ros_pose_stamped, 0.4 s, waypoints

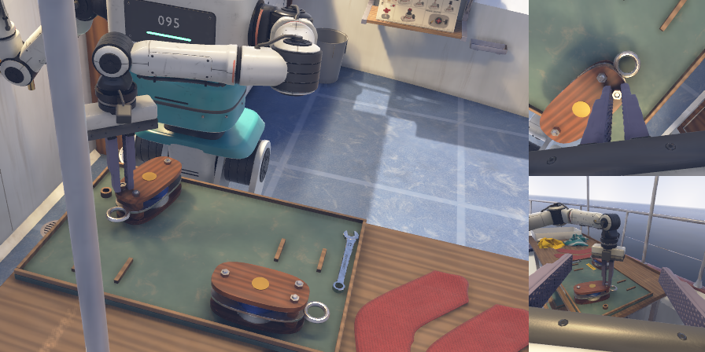R 252 -279 332, 60 80 -7, 79 -60 -7, 128. L 450 30 90, 0 0 -100, 68 -74 0, 13. Base. Camera 1278 471 770, -80 -17 -58, -26 96 8
right_pose: {position: {x: 0.2523, y: -0.2792, z: 0.3323}, orientation: {x: -0.666, y: -0.302, z: -0.599, w: 0.327}}
right_gripper: {position: 0.1280}
left_pose: {position: {x: 0.4499, y: 0.0296, z: 0.0896}, orientation: {x: -0.932, y: -0.364, z: -0.002, w: 0.000}}
left_gripper: {position: 0.0134}
base: {forward: 0.0000, left: 0.0000, turn_left: 0.000}

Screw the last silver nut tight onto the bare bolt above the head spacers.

right_pose: {position: {x: 0.2524, y: -0.2793, z: 0.3323}, orientation: {x: -0.666, y: -0.302, z: -0.598, w: 0.327}}
left_pose: {position: {x: 0.4502, y: 0.0279, z: 0.0885}, orientation: {x: -0.998, y: 0.059, z: -0.001, w: 0.000}}
left_gripper: {position: 0.0063}
